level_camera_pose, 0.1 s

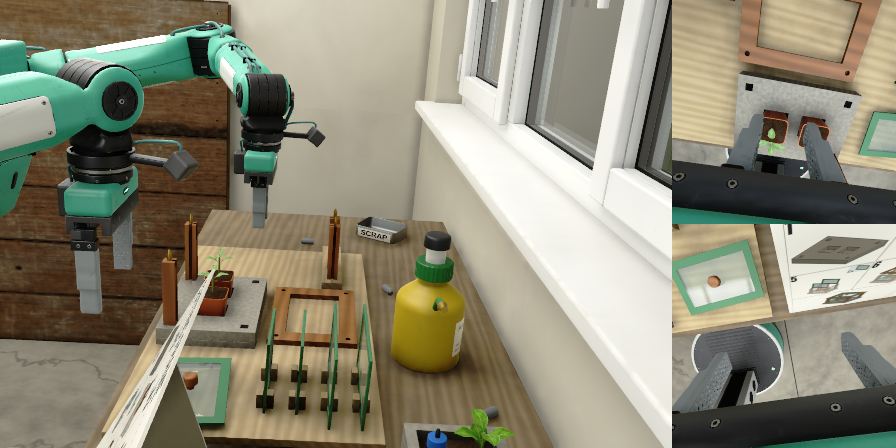R -241 324 709, 0 100 0, 2 0 -100, 110. L -109 375 1112, 0 100 0, 1 0 -100, 40. Base. Camera 567, 2 32 95, 100 -6 0
R440581427500600500502500400110 L473594528500600500501500400040 B500500500

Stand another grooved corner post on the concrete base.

L483594537500600500501500400040
